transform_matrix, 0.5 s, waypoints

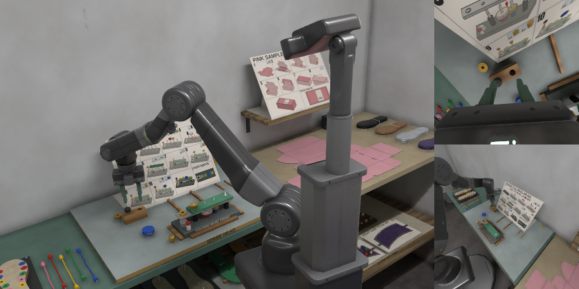R 552 361 909, -1 -1 -100, -22 -98 1, 44. Base. Camera -876 551 1699, 86 -33 -39, -38 -92 -7
matrix: 0.976 -0.216 -0.005 0.552 -0.216 -0.976 -0.007 0.361 -0.004 0.008 -1.000 0.909; gripper: 0.044
base: 0.000 0.000 0.000

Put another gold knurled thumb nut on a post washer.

matrix: 0.978 -0.209 -0.002 0.592 -0.209 -0.978 -0.002 0.422 -0.001 0.002 -1.000 0.872
